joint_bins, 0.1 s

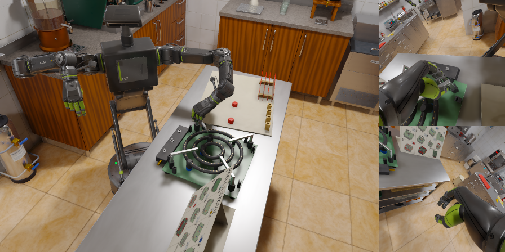R joints 129 67 -96 115 89 -86 49, 441 -282 1167, 0 0 -100, 100 0 0, 24, tips 15 28 125, 23 66 125, 6 66 125, -10 40 66, -22 39 59. L joints 104 55 -104 80 137 -81 -63, 467 256 1020, -18 -2 -98, -4 100 -1, 6, tips 17 -35 124, 24 -57 125, 7 -56 125, -10 -43 56, -22 -42 50. Torso joints 409. Base. Camera 1520 -183 1948, -71 26 -65, 32 95 3

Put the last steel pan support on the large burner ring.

128 128 128 128 128 128 128 64 128 128 128 128 128 128 128 128 128 128 128 128 128 128 128 127 128 128 128 128 129 128 0 128 128 128 128 128 128 128 128 128 128 128 128 128 128 128 128 128 128 128
